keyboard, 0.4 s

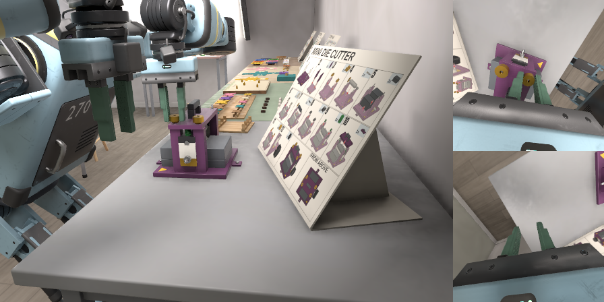R -159 123 472, 0 100 0, 36 0 93, 34. L -120 170 739, 1 100 0, -100 1 7, 22. Base. Camera 311, -1 33 94, 100 4 0

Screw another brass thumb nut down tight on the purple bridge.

L> q2 z12
